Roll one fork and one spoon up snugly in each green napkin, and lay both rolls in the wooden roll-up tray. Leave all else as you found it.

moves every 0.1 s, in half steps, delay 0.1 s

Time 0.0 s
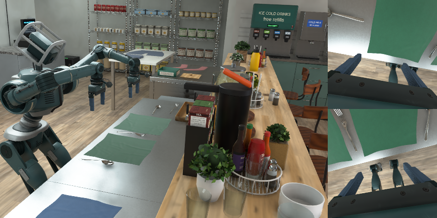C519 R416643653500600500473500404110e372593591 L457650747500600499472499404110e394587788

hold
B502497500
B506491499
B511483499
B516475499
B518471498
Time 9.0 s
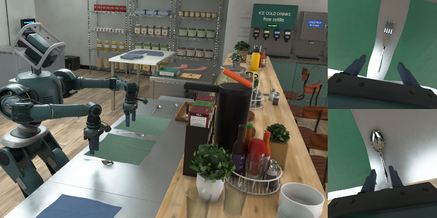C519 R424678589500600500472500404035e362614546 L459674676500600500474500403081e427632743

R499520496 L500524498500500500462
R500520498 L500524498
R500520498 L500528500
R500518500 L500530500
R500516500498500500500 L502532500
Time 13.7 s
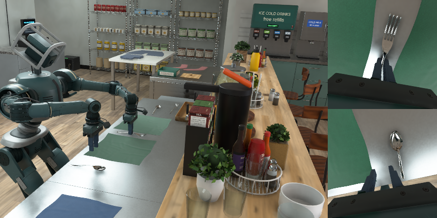C519 R424673588500600500472500404035e361613546 L459690676500600500475500403007e427639743

R488518474500496500500
R474534449498492500500
R468546440500490500500 L500500500
R476546449500490500500
R483546466e474514486
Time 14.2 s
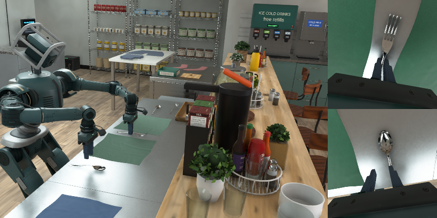C519 R418682577500600500479500402035e353618540 L459690676500600500475500403007e427639743

R491540483e491508495
R497524494
hold
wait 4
R502498500
hold
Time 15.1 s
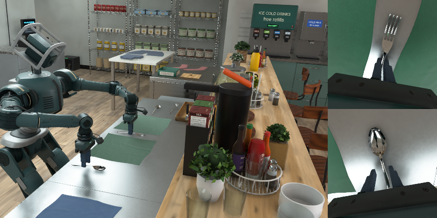C519 R417687575500600500479500402035e351619540 L459690676500600500475500403007e427639743

hold
hold
R500502502
R500508502
R500512500
R500512498
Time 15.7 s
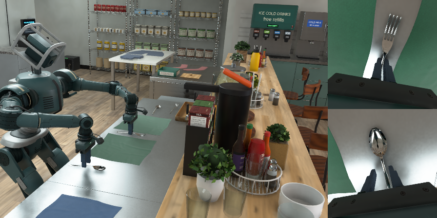C519 R417688575500600500479500402035e352619540 L459690676500600500475500403007e427639743

R500510500
R500512500
R500512500
R500512500
R500512500
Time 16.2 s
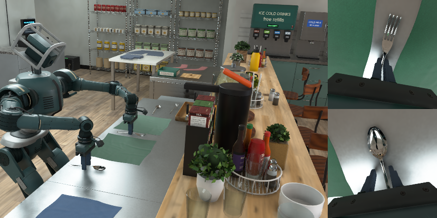C519 R418691575500600500479500402034e352621540 L459690676500600500475500403007e427639743

R500500500
hold
hold
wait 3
R498498500
R498496500500500500466
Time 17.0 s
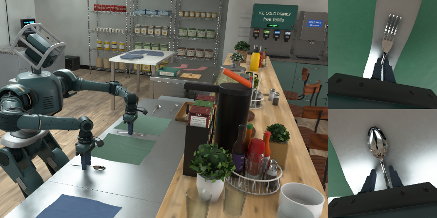C519 R418691575500600500479500402035e352621540 L459690676500600501475500403007e427639743

hold
hold
hold
hold
hold
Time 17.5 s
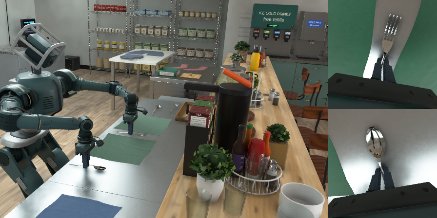C519 R417690575500600500479500402007e352621540 L459690676500600501475500403007e427639743

hold
hold
R500470500500504500500 L499470496500504500500
R502442502500514500500 L498440488500512500500
R505438507500542498500 L494430462500540500500
R506456511500570500500 L489444439500566500500
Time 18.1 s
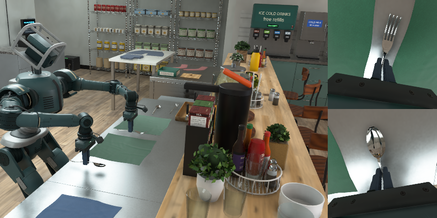C519 R418683575500600500471500404007e351618540 L459681674500600500468500405007e428635740

R506470511500582500500 L486466423500582502500
R506482511500584500500e509484507 L486486421500586502500
R506490513500584500500e509484507 L486498421500588500500
R506492513500586500500e509488507 L487500419498588500500
R506496511500586500500e509490507 L487500419498588500500
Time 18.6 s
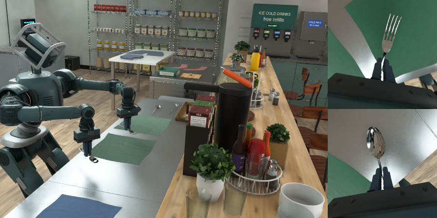C519 R419676578500600500413500451007e354614542 L455675654500600501411500455007e431632721

R506498511500584500500e511496506 L486502421498586500500
R506498513498582500500e511496506 L486510421500586500500
R506498511498576498500e511496506 L487520427500580500500
R505500507500560498500e507494505 L490540451500556500500
R503500506500540500500 L497558478498528498500
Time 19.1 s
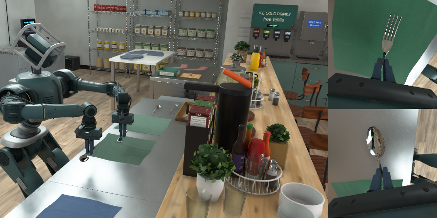C519 R421676581500600499401500517007e356613543 L452678635499600501403499524007e430631705

R501500504500522500500 L499556494
L500540498498504500510
L500520498500500500508
L500508500
hold
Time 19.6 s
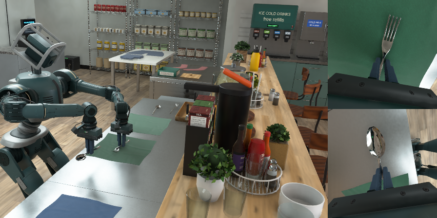C519 R421676582500600500407500536007e356612543 L451689632500600500407500536015e429637703

hold
hold
L500470502
R503500504 L499440508500500500511
R508500527 L496430537e510462541
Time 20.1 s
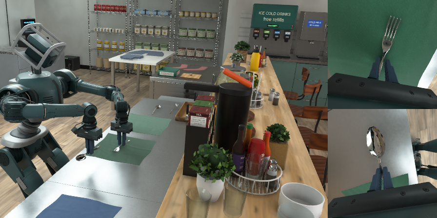C519 R421676582500600500406500535007e356612543 L451685632500600500407500536015e429636703

R519502556 L493442572500498502500
R528504587 L491466599500496502500
R534506604 L487490609500496500500
R536508612 L486500616500496502500
R536508612 L488500615500496502500
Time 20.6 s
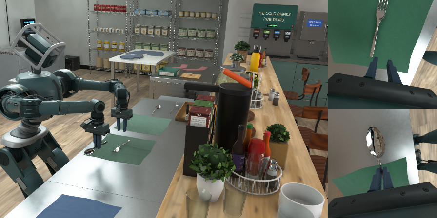C519 R428677605500600499406500535007e372611555 L448675657500600500406500533026e430632730

R536506612e569496576 L487502613500496502500e476500609
R536506612e564496583 L485502614502496502500
R535506606e555502582 L487500609502496500500
R532506600502502500500e549506583 L490500603500496500500
R524504579e534506565 L492500578
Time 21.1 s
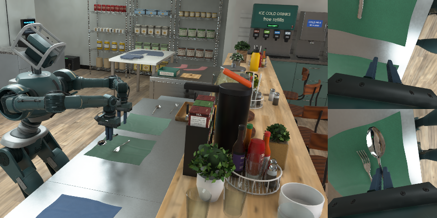C519 R437679634499600500407499536007e389612577 L445675687501600500404501529026e421632758

R516504552 L494500552500498502500
R508502523 L498500525
R503500508 L499500508
hold
L500500498
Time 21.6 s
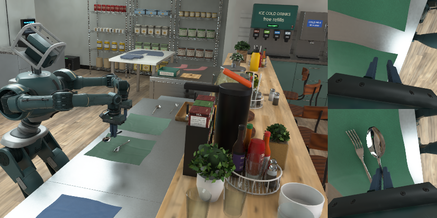C519 R439680641500600500407500536007e392613583 L444675694500600500404500529026e418632763

hold
hold
R525504492
R550508484
R560512483498502500500
R552514484
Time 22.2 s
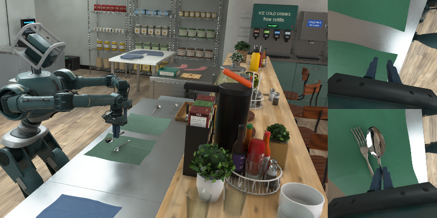C519 R446681639499600500407499536007e394615587 L444675694500600500404500529026e418632763

R537518490
R519524495
R506524497
R500524498500500500510
R500516500500500500508
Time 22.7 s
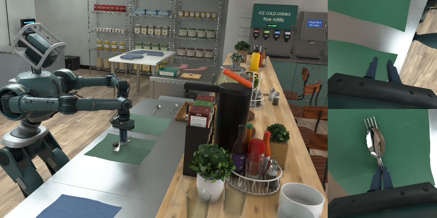C519 R453686637500600500407500537007e395620590 L444675694500600500404500529026e418632763

hold
hold
hold
hold
R493470495500500500511
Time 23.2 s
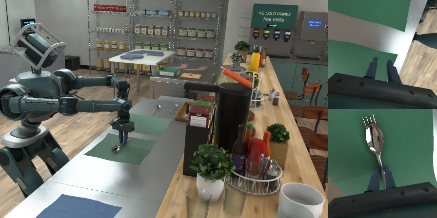C519 R453688637500600500407500537015e395620590 L444675694500600500404500529026e418632763

R482444487
R450454463500496500500
R420484444500494500500
R406504432500494500500
R402512430500494500500 L497502494
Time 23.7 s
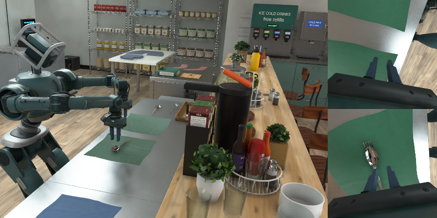C519 R441680628501600500406501534026e390614578 L444675694500600500404500529026e418632763

R402514432500492502500 L487508468
R411514437500492502500e433496421 L473518433
R429512448e445492444 L461526405
R450508465500498502500 L455530394
R473504482500498502500 L461526407
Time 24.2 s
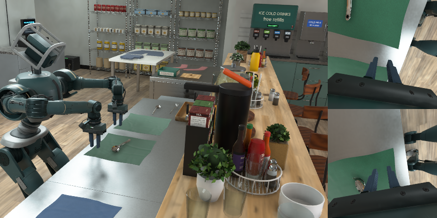C519 R417683612501600500404501529026e371612554 L437680675500600500404500529026e425635749

L471518432
L484510464500500498500
hold
L500500500500500500500
hold
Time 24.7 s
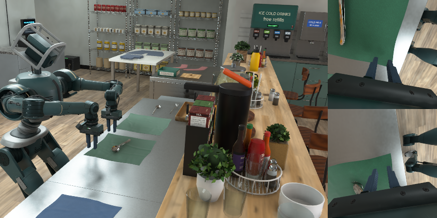C519 R416683611500600500404500528026e370612553 L433683666500600500404500529026e428637740

R500504500 L498502500
R496522501 L492520503
R494540501 L487540506
R494538501 L488538504
R498526500 L494526503e497508507
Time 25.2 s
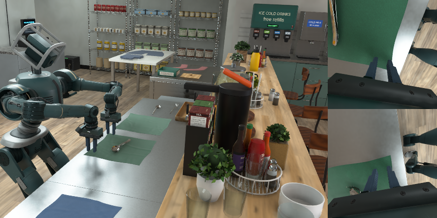C519 R415690611500600500404500528026e371615553 L431689667500600500404500528026e427640741

R500514500 L498514500e499502504
R500506500 L500506500e500498502
L500504500500500502500
hold
hold
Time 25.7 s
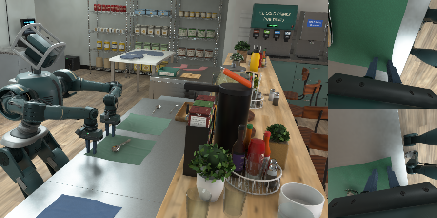C519 R415691611500600500404500528026e371616553 L430690667500600500404500528026e427640742

L500506500
R500506500500500502494 L500508500500500500494
hold
R500506500500500500494
L502508500500500500494
R500506500500500502494
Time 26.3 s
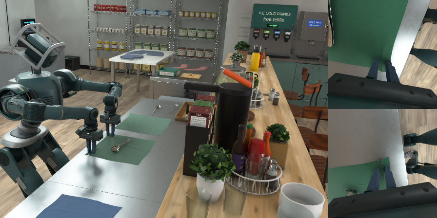C519 R415691611500600500404500528016e371616553 L430690667500600500404500528014e427640742

L500508502502500500495
R500506498500500500497
L502508500500500500497
R500506498500500500497
L500508500500500502497
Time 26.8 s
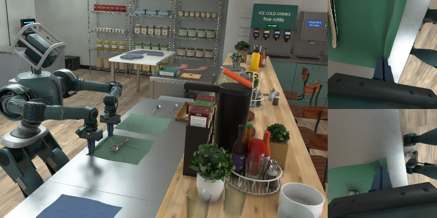C519 R415691611500600500404500528002e371616553 L430690667500600499404500528002e427640742

hold
L500508502502500500500
L500508502502500500504
R500506498500500502504
hold
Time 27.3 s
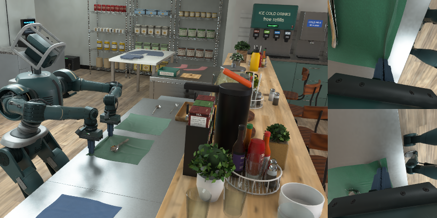C519 R415691611500600501404499528002e371616553 L430690667500600500404500528002e427640742

hold
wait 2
R483490505 L481492507
R471476509 L467474511500500502500
R488460504501500506500 L492454501503500508500
R517454495504500514500 L531448491505500517500
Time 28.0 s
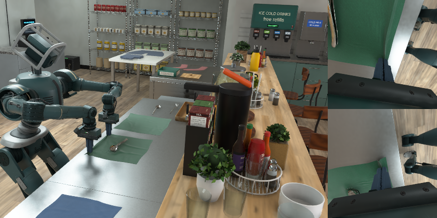C519 R412688612499600501404499528002e370615552 L427688668499600500404499528002e427639743

R545462487505500519500 L556460483508500523500
R554470484507500521500 L566472480508500523500
R558480481508500523500 L570482479508500525500e513472441
R560488481508500523500 L572490479508500523500e511468438
R562498482505500521500 L568502481505500519500e508484434
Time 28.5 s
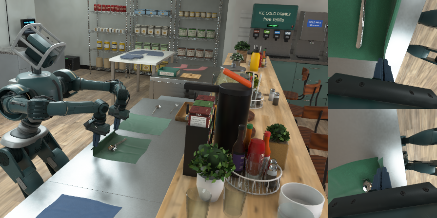C519 R424679609480598506406479528002e378614560 L442677663477597507407476528002e431631728

R560508483505500517500 L564512482504500516500e503500431
R554514484504500514500 L560520485504500514500e499500429
R550522482504500512500 L558524483504500510500e498502419
R546526485501500508500 L554526485503498504500
R542528485 L548528486
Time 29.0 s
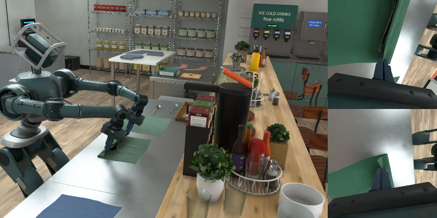C519 R439682604465593511411464526002e389622573 L459681658464593510411462527002e430631708

R537528488498502498500 L543530489499500496500
R529526489497502494524 L535528491499500494524
R517518493 L522518497501500494500
L508506499
hold
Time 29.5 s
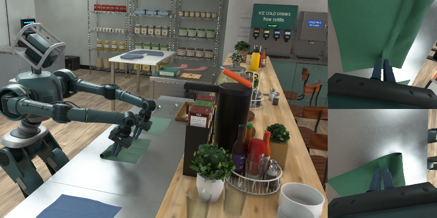C519 R446688602467594510410465527018e392625580 L467687656466594510410465526016e428633698

hold
hold
hold
hold
R517470495499500494500 L516474496497500494500
R539448490498500486500 L533452491494500487500
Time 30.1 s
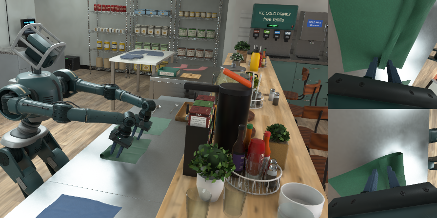C519 R447687602467594509410466527026e392624580 L468687656467594510410465526026e428632697

R562462482492498473500 L546462485492500475500
R577496476488498463500 L558492483491500465500
R577514476488500461500 L560512483488502461500
R568516479491500465500 L554516484488502463500
R541510490495500479500 L533510489493500479500
